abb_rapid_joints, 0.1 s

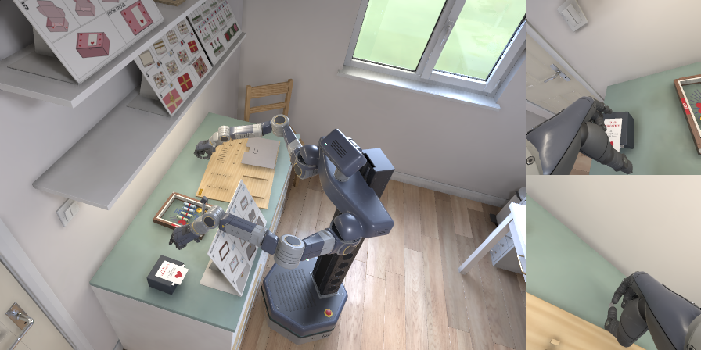R joints 77 94 -105 65 87 -41 21, 536 -600 53, 3 -2 -100, 89 -46 4, 0, tips 18 34 106, 19 56 108, 7 44 67, -10 41 60, -21 40 55. L joints 13 111 -106 53 99 -56 40, 692 42 202, 1 -14 -99, -100 8 -2, 64, tips 15 7 125, 15 -101 125, 6 -44 74, -9 -40 66, -21 -40 60. Torso joints 473. Base. Camera 694 877 1422, -24 -67 -70, -96 25 9
T_ROB_R: MoveAbsJ [76.8,94.2,-104.6,64.8,86.5,-41.0,21.0], vmax, fine, tool0;
T_ROB_R: g_MoveTo 0.3;
T_ROB_R: Set_thumb [17.5,34.5,106.2];
T_ROB_R: Set_index [18.6,55.9,107.7];
T_ROB_R: Set_middle [6.6,43.7,67.5];
T_ROB_R: Set_ring [-10.1,41.4,60.0];
T_ROB_R: Set_little [-21.2,40.4,54.5];
T_ROB_L: MoveAbsJ [12.9,111.2,-105.6,52.6,99.3,-55.7,40.3], vmax, fine, tool0;
T_ROB_L: g_MoveTo 64.1;
T_ROB_L: Set_thumb [15.0,6.9,124.6];
T_ROB_L: Set_index [15.2,-100.7,125.3];
T_ROB_L: Set_middle [6.3,-43.5,74.3];
T_ROB_L: Set_ring [-9.5,-40.3,66.5];
T_ROB_L: Set_little [-21.2,-39.5,59.6];
Set_torso [473.0];
Set_base [0.0,0.0,0.0];

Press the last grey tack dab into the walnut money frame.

T_ROB_R: MoveAbsJ [70.9,91.4,-101.5,59.1,91.0,-41.5,9.6], vmax, fine, tool0;
T_ROB_R: Set_thumb [17.8,36.9,104.6];
T_ROB_R: Set_index [18.5,53.7,106.2];
T_ROB_R: Set_middle [6.6,43.7,67.7];
T_ROB_R: Set_ring [-10.2,41.5,59.3];
T_ROB_R: Set_little [-21.5,40.3,54.0];
T_ROB_L: MoveAbsJ [12.9,111.3,-105.6,52.5,99.4,-55.8,40.2], vmax, fine, tool0;
T_ROB_L: g_MoveTo 63.5;
T_ROB_L: Set_thumb [15.7,6.9,124.3];
T_ROB_L: Set_index [15.2,-100.7,125.5];
T_ROB_L: Set_middle [6.3,-43.7,74.6];
T_ROB_L: Set_little [-21.1,-39.6,59.7];
Set_torso [472.1];
Set_base [-0.1,-0.1,0.0];
